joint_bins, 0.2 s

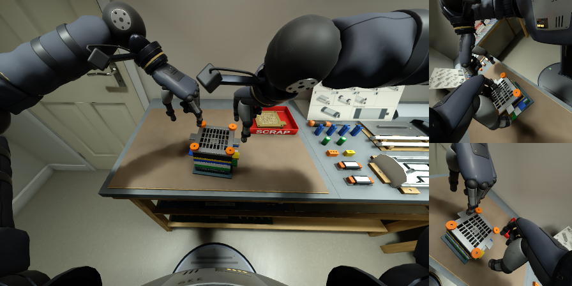R joints 124 37 -92 129 86 -85 86, 412 -69 216, 0 0 -100, 99 12 0, 42, tips 15 8 124, 15 86 125, 6 43 74, -10 40 66, -21 40 59. L joints 103 40 -81 99 130 -80 -46, 442 79 215, 0 0 -100, 31 95 0, 42, tips 14 -8 125, 14 -86 125, 7 -44 75, -10 -40 66, -22 -39 59. Torso joints 616. Base. Head 0 48. Camera 129 0 466, 67 0 -74, 0 -100 0

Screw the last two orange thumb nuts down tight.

122 144 133 126 130 140 89 123 128 128 128 128 128 128 128 128 128 128 128 128 128 128 128 132 134 126 130 120 136 151 126 128 128 128 128 128 128 128 128 128 128 128 128 128 128 128 128 128 128 128 128 128
